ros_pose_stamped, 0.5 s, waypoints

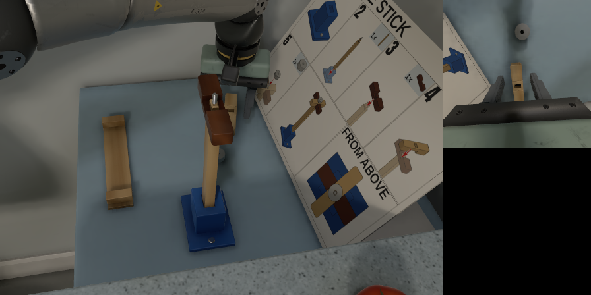R 680 332 46, 0 -1 -100, -96 26 0, 50. Camera 517 -213 574, 18 64 -75, 98 -21 6
pose: {position: {x: 0.6799, y: 0.3316, z: 0.0457}, orientation: {x: 0.607, y: -0.795, z: 0.002, w: 0.004}}
gripper: {position: 0.0499}

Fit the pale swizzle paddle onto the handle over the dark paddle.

pose: {position: {x: 0.6805, y: 0.3321, z: 0.0326}, orientation: {x: 0.607, y: -0.795, z: 0.002, w: 0.001}}
gripper: {position: 0.0459}
